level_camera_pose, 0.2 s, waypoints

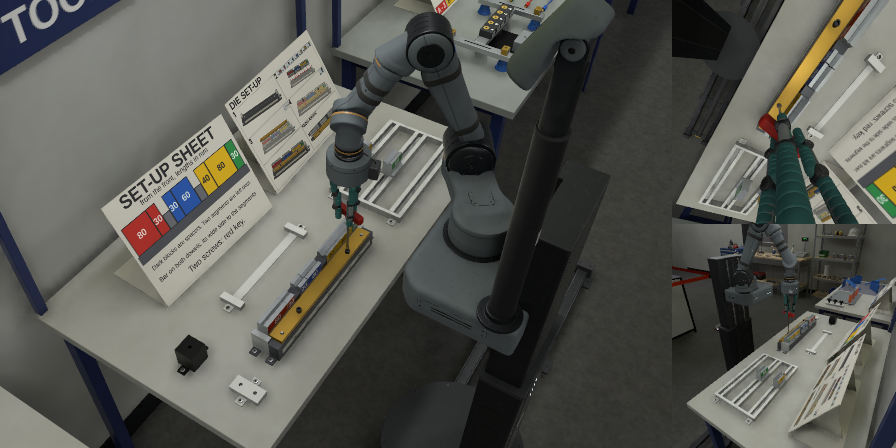R 31 1244 1187, 0 100 0, -71 0 -70, 27. Base. Camera 2295, 0 73 68, 100 0 0
R508811547500600500429500430027 B500500500

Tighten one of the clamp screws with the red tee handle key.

R508813547500600500428500430017 B500499500
